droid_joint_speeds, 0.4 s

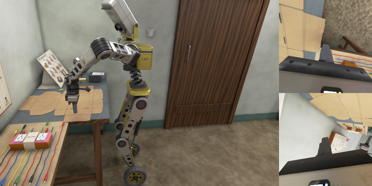R joints 51 66 -74 119 11 -13 25, 494 -142 200, 72 63 -30, -68 52 -52, 0. L joints -58 128 24 108 100 -48 42, 395 327 88, 0 0 -100, -2 100 0, 0. Torso joints 449. Base. Camera 193 1317 657, -17 -89 -41, -99 16 5

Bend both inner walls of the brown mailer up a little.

[0.30, 0.02, -0.05, 0.01, 1.25, -1.36, 0.35, 1.00, 0.01, 0.00, 0.00, 0.00, 0.00, -0.01, 0.00, 1.00, -0.002, 0.000, 0.000, 0.000]
